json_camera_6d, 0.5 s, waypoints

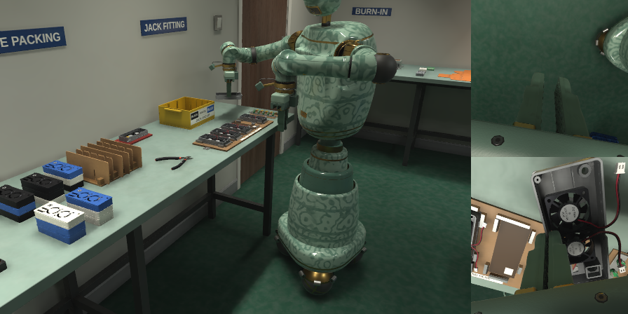R -33 -314 1966, -1 92 38, -8 -38 92, 1. L 158 -101 1322, -1 92 38, 48 -33 81, 13. Base. Camera 607, 0 -92 -38
{"right": {"position": [-0.033, -0.314, 1.966], "rotation": [-0.997, 0.017, -0.075, -0.076, -0.383, 0.921], "gripper": 0.001}, "left": {"position": [0.158, -0.101, 1.322], "rotation": [-0.877, -0.192, 0.440, 0.480, -0.330, 0.813], "gripper": 0.013}, "base": [0.000, 0.000, 0.000]}

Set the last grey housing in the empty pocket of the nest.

{"right": {"position": [0.032, -0.218, 1.879], "rotation": [-0.875, -0.196, 0.443, 0.484, -0.331, 0.810], "gripper": 0.000}, "left": {"position": [0.158, -0.101, 1.322], "rotation": [-0.877, -0.193, 0.440, 0.480, -0.330, 0.813], "gripper": 0.013}, "base": [0.000, 0.000, 0.000]}
